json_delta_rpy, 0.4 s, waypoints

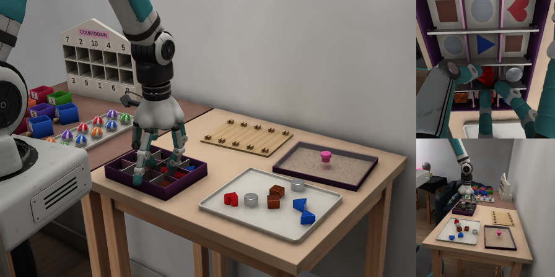R 467 -44 44, 0 0 -100, 39 -92 0, 27, tips 0 -21 147, 106 -35 134, 12 17 147, -13 17 147, -106 -35 134. Camera -480 -670 613, 80 43 -42, 46 -89 -4

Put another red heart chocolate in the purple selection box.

{"arm": {"position": {"x": 0.1, "y": -0.1, "z": 2.1}, "thumb": {"thumb_x": 0.0, "thumb_y": 0.6, "thumb_z": 0.1}, "index": {"index_x": 5.0, "index_y": -1.4, "index_z": -4.4}, "middle": {"middle_x": -0.2, "middle_y": -0.5, "middle_z": 0.0}, "ring": {"ring_x": -0.6, "ring_y": -0.1, "ring_z": 0.0}, "little": {"little_x": -6.0, "little_y": -1.8, "little_z": -4.9}}}
